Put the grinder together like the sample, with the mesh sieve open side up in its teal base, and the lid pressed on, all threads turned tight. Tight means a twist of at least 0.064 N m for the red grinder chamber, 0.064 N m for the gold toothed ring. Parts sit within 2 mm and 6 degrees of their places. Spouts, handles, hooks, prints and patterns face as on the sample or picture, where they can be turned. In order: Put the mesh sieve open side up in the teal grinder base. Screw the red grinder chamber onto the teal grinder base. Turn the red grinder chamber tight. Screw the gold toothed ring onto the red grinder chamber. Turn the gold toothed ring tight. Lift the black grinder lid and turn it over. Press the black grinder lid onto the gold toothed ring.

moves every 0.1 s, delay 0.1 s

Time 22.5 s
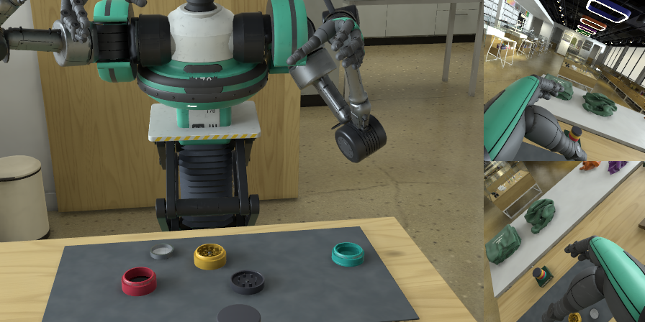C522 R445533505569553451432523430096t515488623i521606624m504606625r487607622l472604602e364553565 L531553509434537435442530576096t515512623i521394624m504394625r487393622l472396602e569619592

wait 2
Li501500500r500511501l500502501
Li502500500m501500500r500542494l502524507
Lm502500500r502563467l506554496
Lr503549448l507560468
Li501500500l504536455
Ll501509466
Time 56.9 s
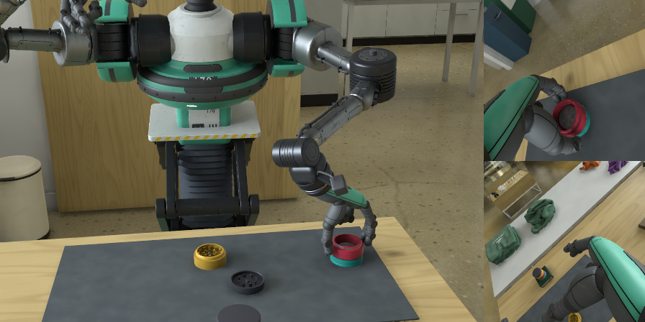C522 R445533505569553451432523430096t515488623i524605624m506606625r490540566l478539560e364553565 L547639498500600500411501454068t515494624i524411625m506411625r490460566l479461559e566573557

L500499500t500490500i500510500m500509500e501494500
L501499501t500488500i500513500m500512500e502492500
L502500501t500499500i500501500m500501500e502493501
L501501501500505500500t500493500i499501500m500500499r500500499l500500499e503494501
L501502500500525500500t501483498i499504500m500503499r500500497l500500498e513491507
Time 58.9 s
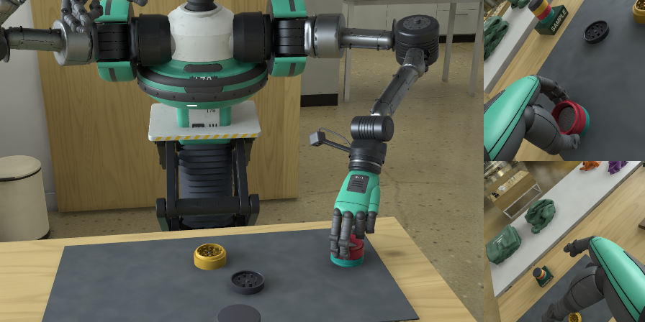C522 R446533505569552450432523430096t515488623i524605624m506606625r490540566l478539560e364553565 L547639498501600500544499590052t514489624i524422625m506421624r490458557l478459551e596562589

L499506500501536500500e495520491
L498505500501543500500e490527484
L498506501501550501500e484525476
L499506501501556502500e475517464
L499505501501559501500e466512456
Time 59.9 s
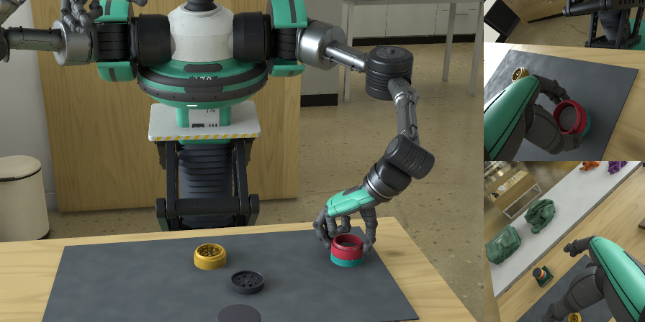C522 R445533505569553450432523430096t515488623i524605624m506606625r490540566l478539560e364553565 L547639499500600499587499450053t518490624i524421625m506421625r490457556l478458551e575574563

L499500500501499500500t499501500i500498500m500498500
L499500500500481500500t499501500i500498500m500498500
L499500500500459500500t499503500i500495500m500495500l500500501
L500500501500444500500t499509499i500489500m500490500r500502503l500501503e544495542
L500499502500440500500t499509500i500488500m500488501r500501506
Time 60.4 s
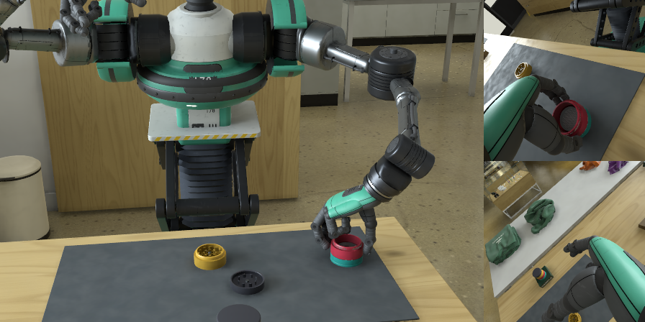C522 R445533505569553451432523430096t515488623i524605624m506606625r490540566l478539560e364553565 L547640499501600500595499470060t516493624i524418625m506418625r490458556l478458551e580574567

L500498501499442500500t499505500r500501505l501502505
L499499501499445500500m500496500l500500504e526488537
L499499500499450500500r500500502l500500503
L499499500499456501500r500500502l500500502
L500499500498460501500r500500502
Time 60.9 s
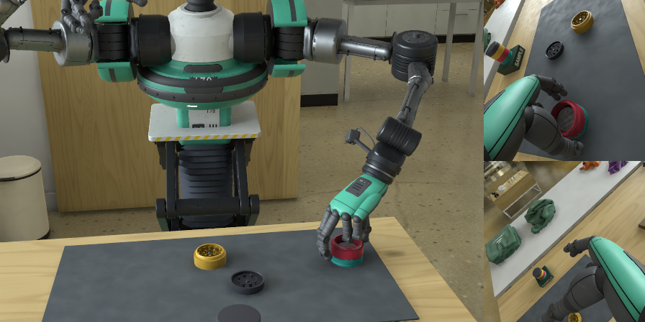C522 R445533505569553451432523430096t515488623i524605624m506606625r490540566l478539560e364553565 L547639499501600501579498562080t515501624i524406625m507406625r490460562l478460557e595569587

L500500500499462500500r500500502l501500501
L499499500499461500500r500500502l501500501
L500499499499460500500
L501499499499457500500l500501501
L501498498499451500500
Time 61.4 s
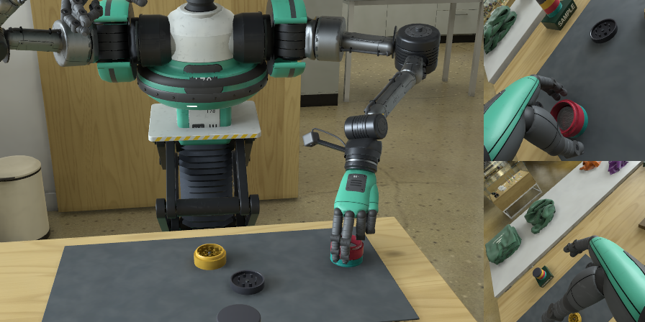C522 R445533505569553451432523430096t515488623i524605624m506606625r490540566l478539560e364553565 L547639499500600501523499597080t515501624i524406625m507406625r490460565l479460559e597567591

L500498498499445500500e485504472
L500499498499441499500
L501499499500440499500
L501499499500440499500e467508458
L501499500500440499500
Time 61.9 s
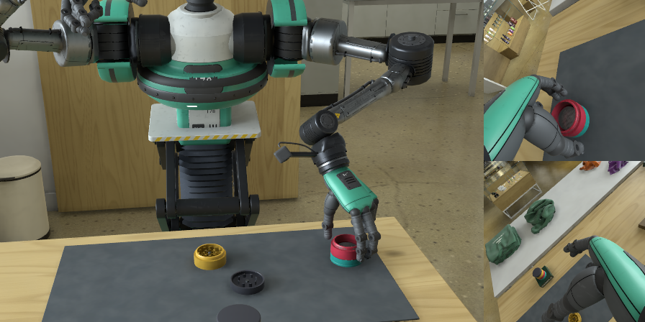C522 R445533505569553450432523430096t515488623i524605624m506606625r490540566l478539560e364553565 L547639498499600499435500576080t515501624i524406625m507406625r490460566l479461559e590570578

L500499500501440499500e461510463
L500500500501440500500t500495500i500504500m500504500
L499500500501440500500t500494500i500505500m500505500e461504472
L499501502501447500500t500497500i500501500m500501500e466495477
L500498500500468500500t500492500i500504500m500504500r500500499l500500499
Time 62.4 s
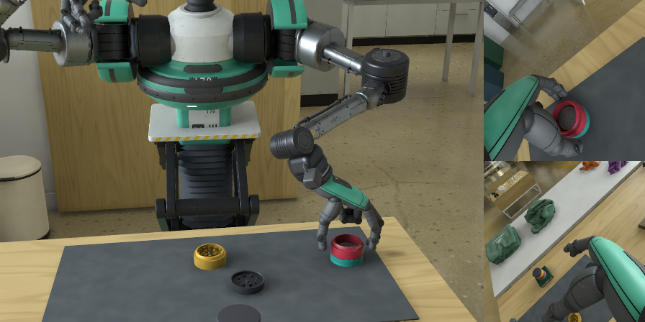C522 R445533505569553450432523430096t515488623i524605624m506606625r490540566l478539560e364553565 L547639498500600500402500481073t515497624i524410625m506409625r490460566l479461559e572575561

L500499501500488500500t500499500i500501500m500502500r500500501l501500500
Lr500500501
Ll500500501
Lt500495500i500505500m500504500
L501500500t500489500i500510500m500510500e501495499
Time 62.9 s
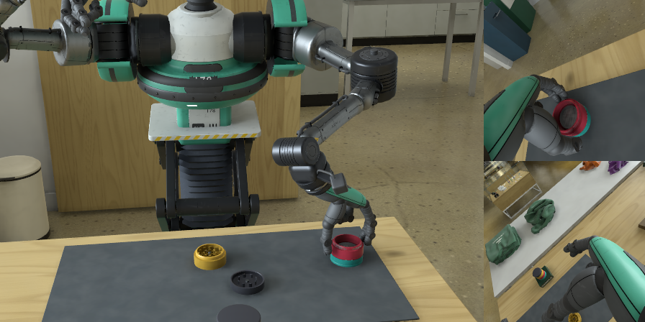C522 R445533505569553450432523430096t515488623i524605624m506606625r490540566l478539560e364553565 L547639499500600500411500454068t515495624i524411625m506411625r490460566l479461560e567573557

L502501501t500488500i500512500m500512500e501493499
L502501501t500499500i500501500m499500500e501493499
L501501501500507500500t501489499i499503500m500502499r500500498l501500498e503494501
L501502500501526500500t502474496i499509499m500508498r500500497l501500497
L501503500501544500500t502466492i499515498m500514496r500500497
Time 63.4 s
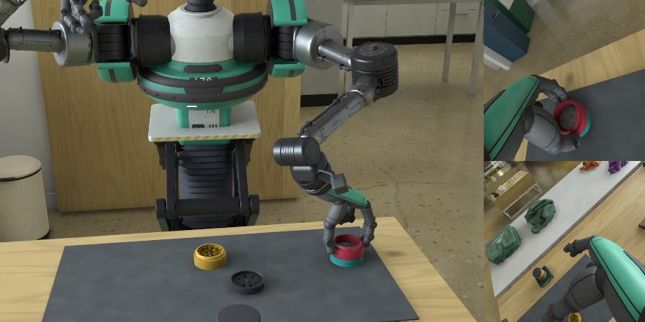C522 R445533505569553451432523430096t515488623i524605624m506606625r490540566l478539560e364553565 L547639499500600500410500457055t515489624i524418625m506418625r490460566l479461559e567570557

L501503500500553500500t502468493m500514497r500500497l501500497e530487520
L501504500500555500500t503466491i498519497m500518496r500500497
L501505499501555500500r500500497l500500498
L501505499501555500500t503465491r500500497l500500498
L500506499501555500500i498517497l500500498
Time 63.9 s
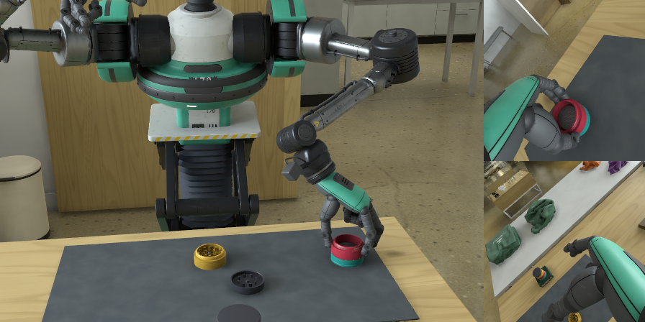C522 R445533505569552451433523430096t515488623i524605624m506606625r490540566l478539560e364553565 L548639498500600500409500541052t515486624i524420625m506419625r490460561l479461555e581565567

L500507499500556500500t504465491m500516496r500499497l500499498
L499508500500556501500t504466492i498515498m500515497l500499498e525498536
L499508500501554501500e520497532
L499509500501549500500t505467492i499514498m500514497r499499499l500499499e513497523
L499509500501545500500t505468493
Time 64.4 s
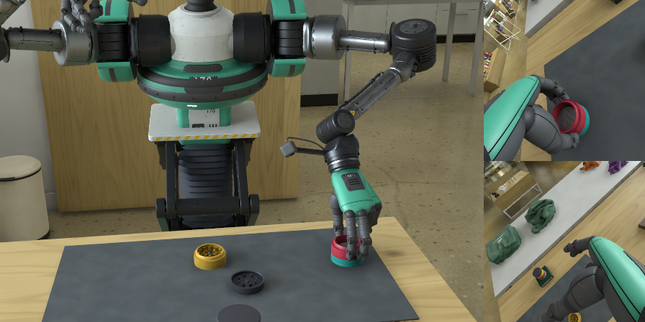C522 R445533506569552450433523430096t515488623i524605624m506606625r490540566l478539560e364553565 L548639498500600500481500598052t513487624i523421625m505420625r491459557l479460552e595563585

L499509500501542501500r499499499l500499499
L499509500501538501500r500499499
L499509501501536501500t506468493m501513498r500498499
L498509500501536501500t504468493
L498509500501538501500e495520491
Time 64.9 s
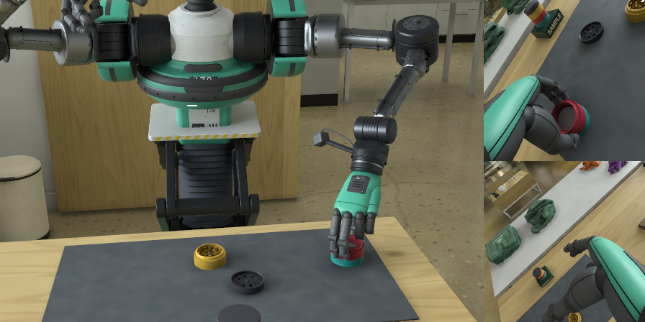C522 R445533505569552450432523430096t515488623i524605624m506606625r490540566l478539560e364553565 L548639498501600500549500587052t514488624i524422625m505420624r490458556l478459551e596562589

L498508501501539501500e493526488
L498508501501544501500e487524480
L498508501501550500500
L498508501502555500500
L499508502502556500500
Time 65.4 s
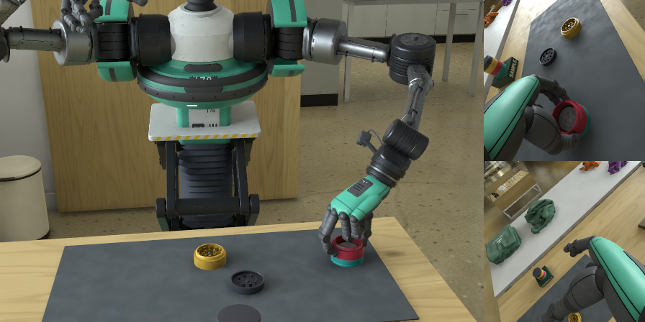C522 R445533505569552450432523430096t515488623i524605624m506606625r490540566l478539560e364553565 L548639498501600499595500533052t516489624i524422625m506421624r490457556l478459551e592571581

L501508502502556500500e459508457
L502508502502556500500t498468493i498514498e454505458
L502508501502543500500e461503468
L502507501502523500500t496468493i499515498m501513497e477503484
L502507501
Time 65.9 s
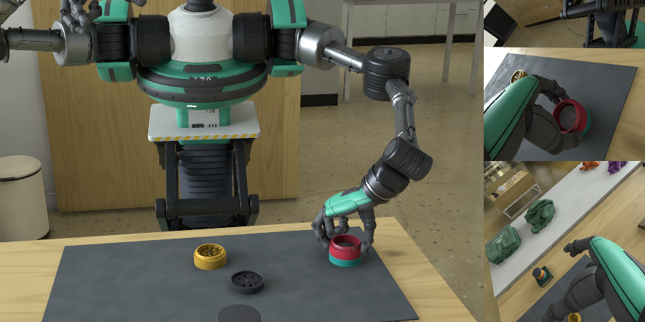C522 R445533505569552450432523430096t515488623i524605624m506606625r490540566l478539560e364553565 L547640499499600499584500446052t519488624i523421625m505421624r490457556l478459551e574574562

hold
Lt498469494
L501506501t498485498i499507499m500506499
L501504501t501500500i500499500m500501500
L501502501t500501500m500499500
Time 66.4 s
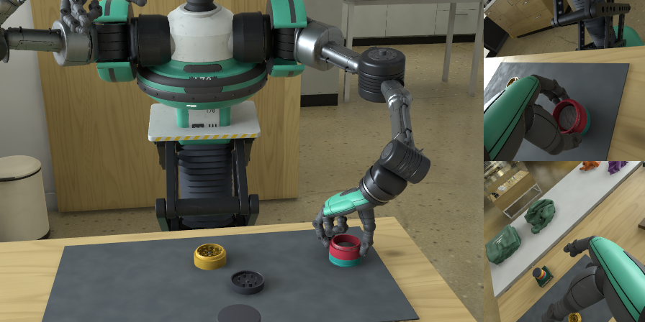C522 R445533505569552450432523430096t515488623i524605624m506606625r490540566l478539560e364553565 L547640499499600500581500441053t517488624i524421625m505421624r490457556l478459551e572574561

L501500501t500501500i500498500m500498500
L501498501500486499500t500501500i500498500m500498500
L500498501499463499500t500503500i500497500m500497500
L500498501499446500500t499508500i500492500m501492501r500500503l501502502e545496539
L500497502499440501500t498511500i500488500m501487501r500503506l501502505
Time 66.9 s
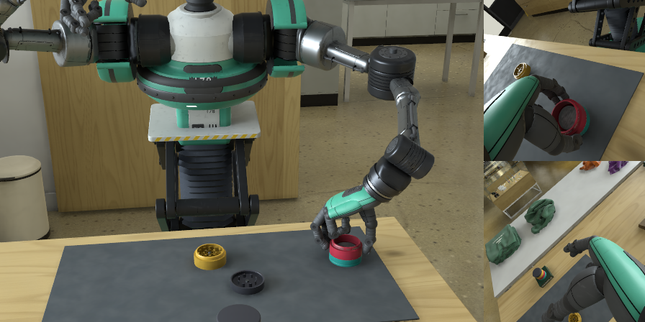C522 R445533505569553451433523430096t515488623i524605624m506606625r490540566l478539560e364553565 L547640499501600500595499469060t517492624i524416625m505416624r490457556l478459551e578574565

L499497501499441501500t498508500m501491500r500501504l500501504
L499497501499443501500m501496500r500501505l500501503e530489541
L499498500500447501500t499500500r500501505l500500502
L499497500499453501500r500502504
L499498500499459500500r500500502l501500502
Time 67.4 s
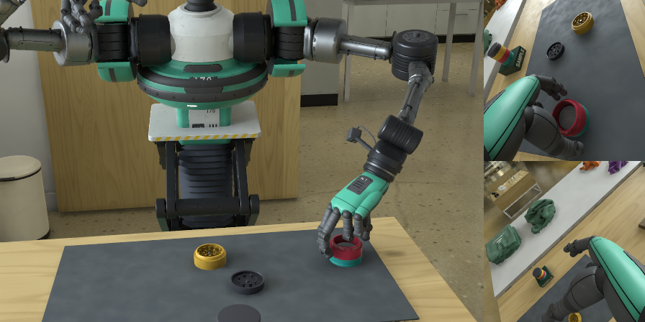C522 R445533505569553451432523430096t515488623i524605624m506606625r490540566l478539560e364553565 L548638499501600501579499561080t515501624i524406625m506406625r490460565l478461557e595569586

L499498500499461500500r500500501
L499498500500462500500l500500502
L500498500499462500500
L500497499499464500500
L497496499499473500500
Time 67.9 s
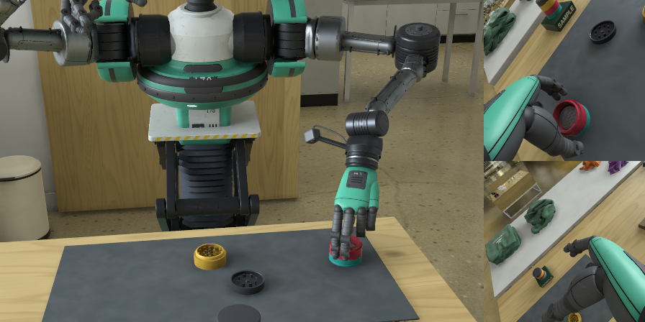C522 R445533505569553451432523430096t515488623i524605624m506606625r490540566l478539560e364553565 L547638499500600500524500597080t515501624i524405625m507406625r490460566l478461559e598566592

L492494498499481500500
L484493499500484500500
L475492500500483500500
L467493500500482500500e484497471
L463494500500481500500
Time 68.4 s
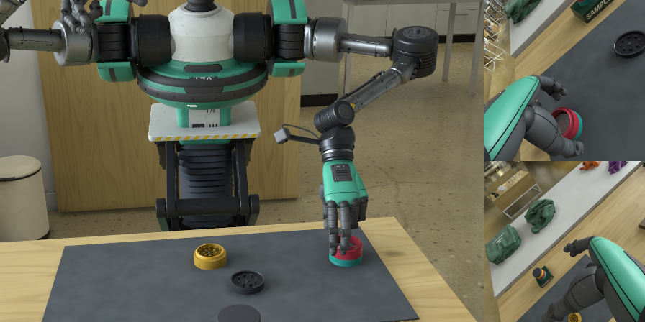C522 R446533505569553450432523430096t515488623i524605624m506606625r490540566l478539560e364553565 L539635499500600500490500599080t515501624i524405625m507406625r490460566l478461559e595567586

L460494500500481499500
L460495500500481500500
L460497500500481500500
L460498500499482500500
L460498500500482500500e459502467
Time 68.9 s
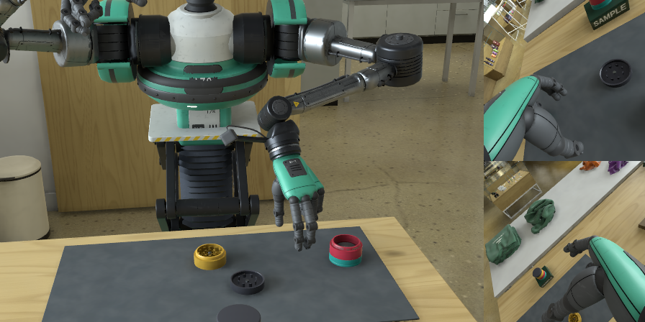C522 R445533505569553450432523430096t515488623i524605624m506606625r490540566l478539560e364553565 L519632499500600500458500591080t515501624i524405625m507406625r490460566l478461559e582568568

L460498500500482500500
L460498499500481500500
L460500500500481500500
L460501500500482500500
L462502500500482500500e451506484
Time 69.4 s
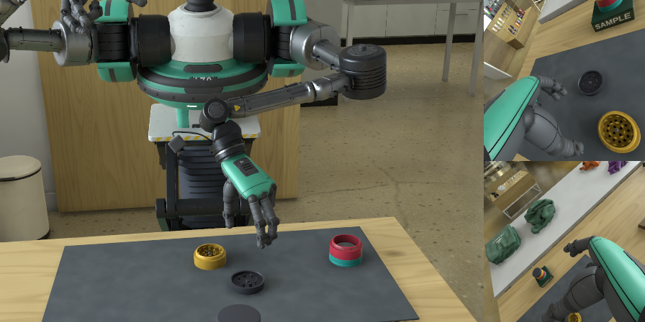C522 R445533505569553450432523430096t515488623i524605624m506606625r490540566l478539560e364553565 L499632498500600500431500572080t515501624i524405625m507406625r490460566l478461559e560570554

L465503499499482500500
L470503499499482500500
L480505501500485500500
L489505501500488500500
L496503500
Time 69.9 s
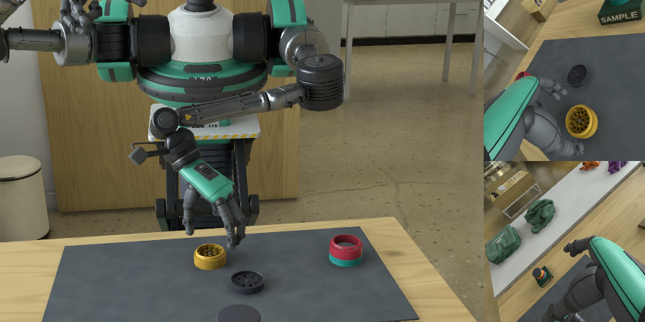C522 R445533505569553450432523430096t515488623i524605624m506606625r490540566l478539560e364553565 L484634498500600500413500548080t515501624i524405625m507406625r490460566l478461559e538574548

L499501500500498500500
hold
hold
L500505499
L500511498
L500516498
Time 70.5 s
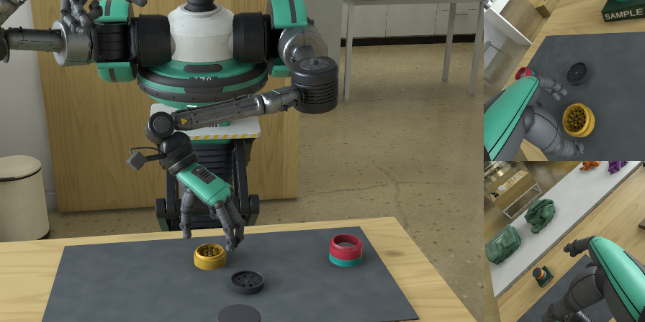C522 R445533505569553451432523430096t515488623i524605624m506606625r490540566l478539560e364553565 L483636498500600500411500545080t515501624i524405625m507406625r490460566l478461559e536576548

L500517499t500496500i500504500m500503500
L501514500t500490500i500510500m500509500
L501509500t500487500i500514500m500512500
L500504500t500487500i500513500m500512500
L500502500t500489500i500506500m500511500
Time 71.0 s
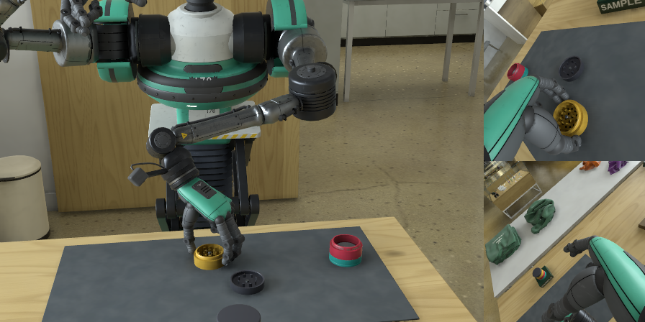C522 R445533505569553451432523430096t515488623i524605624m506606625r490540566l478539560e364553565 L483643497500600500411500545058t515490624i524418625m507416625r490460566l478461559e535579548

Lt500501500i499500500m499500500
Lt501493500i499504500m500502499r500500499
L501500500500499500500t501484498i499508499m500506498r500500497l501500497
L504497500500495500500t501477497i499511499m500510498
L509493500500491500500r500500497e502496499
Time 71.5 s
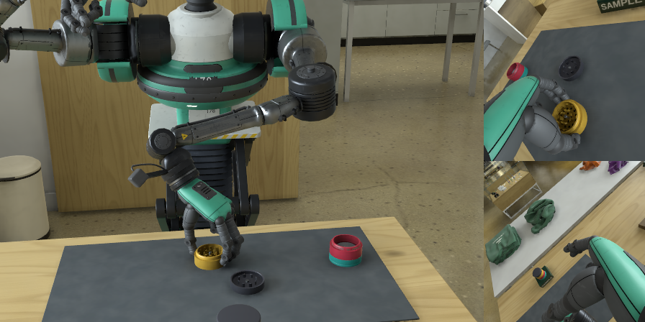C522 R445533505569553451432523430096t515488623i524605624m506606625r490540566l478539560e364553565 L484643497500600500410500544053t515488624i524420625m506419625r490460564l479461557e534579549

L521488501500487500500t501478497i499513499m500512498r500500497l501499498e510494499
L533485501500484500500r500500497l501499498e520488500
L544484501500482500500r500500497l500500498e527479500
L550485501500481500500t502477496i499512498r500500497l500500498e530471501
L553486501500481500500e531468503
